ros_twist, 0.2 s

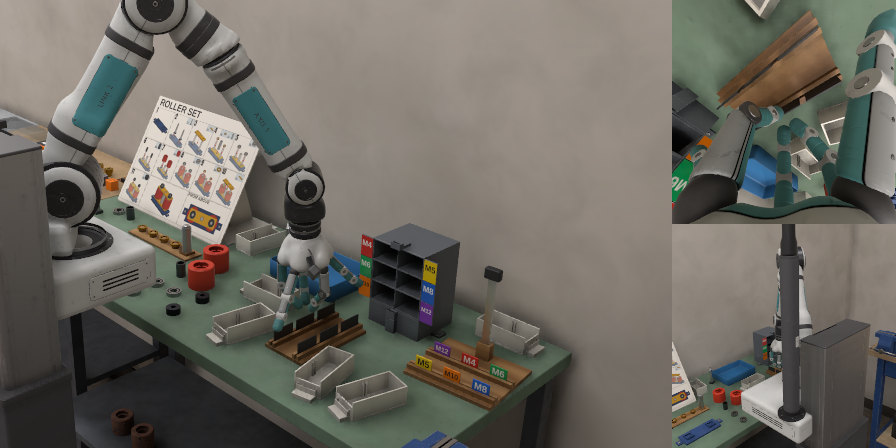R 410 -244 74, 7 0 -100, 1 100 0, 13, tips 0 -15 147, 110 -35 132, 9 12 147, -9 12 147, -110 -35 132. Base. Camera -656 -1261 852, 69 61 -38, 68 -73 4

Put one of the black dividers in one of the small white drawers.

twist: {linear: {x: 0.005, y: 0.019, z: -0.074}, angular: {x: 0.00, y: 0.00, z: 0.00}}
gripper: {position: 0.014}
thumb: {thumb_x: 0.000, thumb_y: 0.000, thumb_z: 0.000}
index: {index_x: 0.000, index_y: 0.000, index_z: 0.000}
middle: {middle_x: 0.000, middle_y: 0.000, middle_z: 0.000}
ring: {ring_x: 0.000, ring_y: 0.000, ring_z: 0.000}
little: {little_x: 0.000, little_y: 0.000, little_z: 0.000}
cmd_vel: {linear: {x: 0.000, y: 0.000}, angular: {z: 0.00}}
